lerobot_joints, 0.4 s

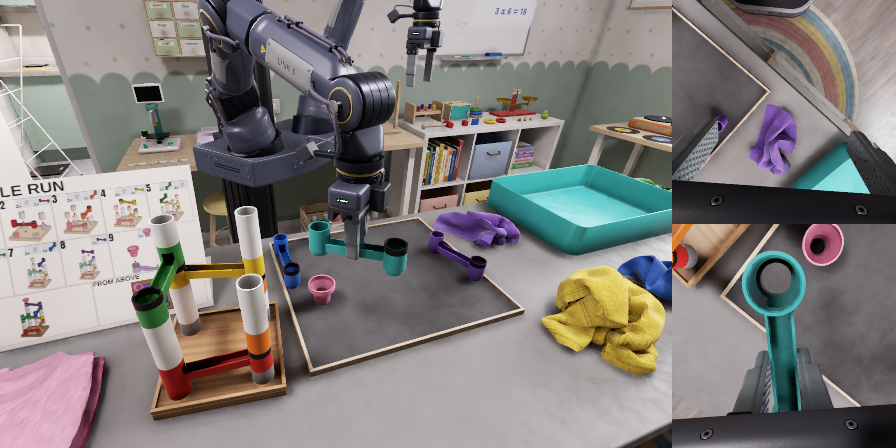R joints 24 51 7 53 -26 71 -22, 566 -441 991, 1 0 -100, -16 99 0, 20. L joints -27 25 -4 85 -17 80 28, 431 99 1178, 0 0 -100, 0 100 0, 110. Torso joints 590. Base. Camera 794 -842 1298, -48 72 -50, 83 56 1
{"right_j1.pos": 24.4, "right_j2.pos": 50.8, "right_j3.pos": 7.3, "right_j4.pos": 53.3, "right_j5.pos": -26.0, "right_j6.pos": 71.4, "right_j7.pos": -22.0, "right_grip.pos": 19, "left_j1.pos": -27.2, "left_j2.pos": 24.8, "left_j3.pos": -3.7, "left_j4.pos": 85.3, "left_j5.pos": -16.6, "left_j6.pos": 79.6, "left_j7.pos": 28.3, "left_grip.pos": 100, "t1.pos": 590.1, "forward.pos": 0.0, "left.pos": 0.0, "turn_left.pos": 0.0}

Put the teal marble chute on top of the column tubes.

{"right_j1.pos": 33.7, "right_j2.pos": 44.1, "right_j3.pos": 10.0, "right_j4.pos": 55.1, "right_j5.pos": -26.3, "right_j6.pos": 74.3, "right_j7.pos": -45.1, "right_grip.pos": 14, "left_j1.pos": -27.2, "left_j2.pos": 24.9, "left_j3.pos": -3.7, "left_j4.pos": 85.2, "left_j5.pos": -16.6, "left_j6.pos": 79.6, "left_j7.pos": 28.3, "left_grip.pos": 100, "t1.pos": 590.1, "forward.pos": 0.0, "left.pos": 0.0, "turn_left.pos": 0.0}
